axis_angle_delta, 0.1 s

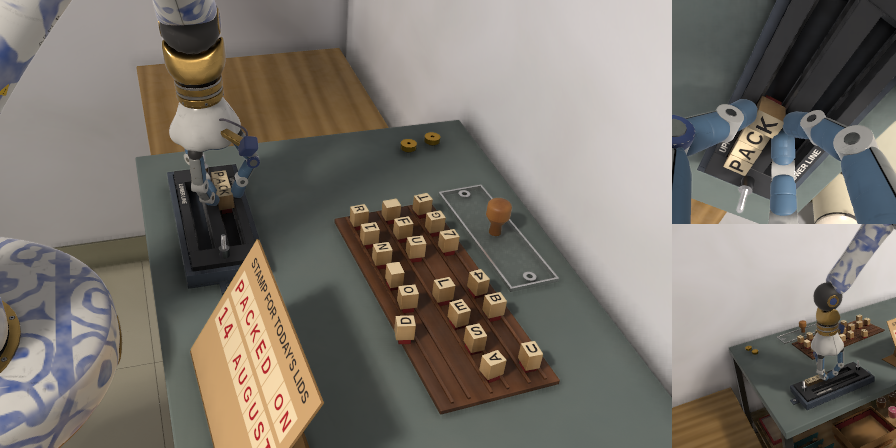R 373 296 849, 5 1 -100, -100 1 -5, 15, tips 0 -30 147, 8 3 147, -8 4 146. Base. Camera 270 -631 1499, 23 76 -61, 96 -27 3

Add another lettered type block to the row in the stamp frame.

position: 0.2 0.2 -0.3; rotation: 0.06 1.00 -0.01 3.4; gripper: 0.1; thumb: 0.0 0.6 -0.2; index: -0.3 -0.4 -0.2; middle: 0.2 -0.3 -0.1
base: 0.0 0.0 0.0
